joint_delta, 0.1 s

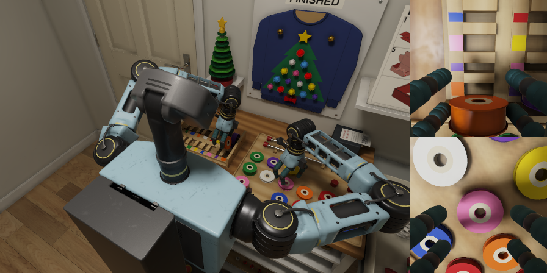R joints 89 55 -91 112 -91 88 -89, 441 -203 66, 0 1 -100, 83 -56 0, 56, tips 19 -36 131, 19 36 131, -19 36 131, -19 -36 131. L joints 118 19 -120 95 -68 79 66, 465 90 104, 0 16 -99, 100 3 0, 47, tips 19 32 131, 19 -32 131, -19 -34 131, -19 34 131. Torso joints 633. Base. Camera -216 -259 802, 63 40 -66, 51 -86 -4

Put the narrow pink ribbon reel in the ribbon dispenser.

R488499493495488487498501t500500500i500500500m500500500r500500500 L490497495500493490504501t500500500i500500500m500520496r500480496 B500500500
